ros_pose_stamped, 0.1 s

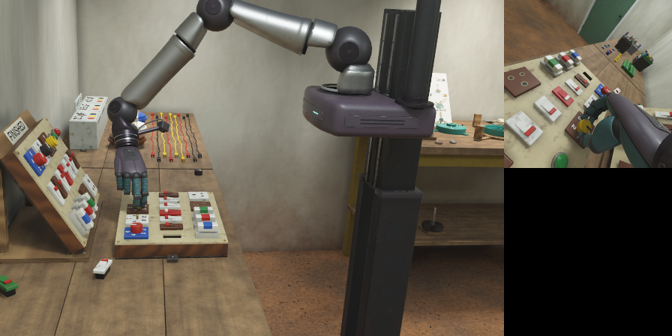R 578 17 66, -2 -1 -100, -21 98 -1, 19, tips 15 28 124, 24 63 125, 6 62 125, -10 42 56, -22 41 51. Base. Camera 549 1355 559, -18 -94 -28, -98 17 6
pose: {position: {x: 0.5783, y: 0.0166, z: 0.0658}, orientation: {x: 0.106, y: -0.994, z: 0.004, w: 0.009}}
gripper: {position: 0.0191}
thumb: {thumb_x: 0.0153, thumb_y: 0.0280, thumb_z: 0.1245}
index: {index_x: 0.0239, index_y: 0.0625, index_z: 0.1255}
middle: {middle_x: 0.0060, middle_y: 0.0617, middle_z: 0.1252}
ring: {ring_x: -0.0100, ring_y: 0.0425, ring_z: 0.0561}
little: {little_x: -0.0217, little_y: 0.0414, little_z: 0.0511}
base: {forward: 0.0000, left: 0.0000, turn_left: 0.000}

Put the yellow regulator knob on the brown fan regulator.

pose: {position: {x: 0.5779, y: 0.0166, z: 0.0641}, orientation: {x: 0.106, y: -0.994, z: 0.004, w: 0.009}}
gripper: {position: 0.0221}
thumb: {thumb_x: 0.0153, thumb_y: 0.0260, thumb_z: 0.1245}
index: {index_x: 0.0239, index_y: 0.0645, index_z: 0.1255}
middle: {middle_x: 0.0060, middle_y: 0.0637, middle_z: 0.1252}
ring: {ring_x: -0.0104, ring_y: 0.0420, ring_z: 0.0564}
little: {little_x: -0.0213, little_y: 0.0414, little_z: 0.0511}
base: {forward: 0.0000, left: -0.0001, turn_left: 0.000}
